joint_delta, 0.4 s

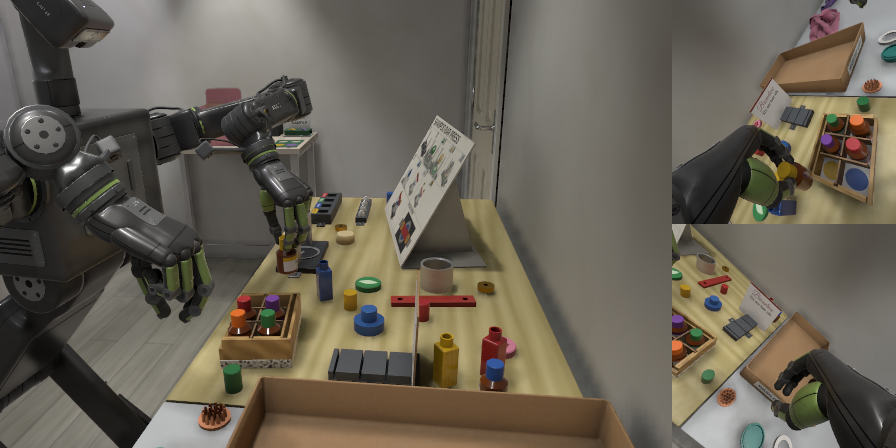R joints 90 81 -67 134 -97 78 -139, 380 -268 1024, -1 0 -100, 97 25 0, 12, tips 15 33 125, 23 60 125, 6 60 126, -10 40 66, -21 39 60. L joints 105 44 -95 135 67 -72 68, 381 76 977, 1 3 -100, -88 47 0, 16, tips 15 -32 124, 25 -62 126, 6 -63 125, -10 -43 56, -22 -42 51. Torso joints 367. Base. Camera 711 -730 1306, -26 91 -33, 96 27 -3

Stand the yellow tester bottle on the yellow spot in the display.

R500500500501500500501500t500499500i500501500m500500500r500500499l500500499 L453424484491429500553485t502487496i498508497m500504498r500500500l500500500 B500500500
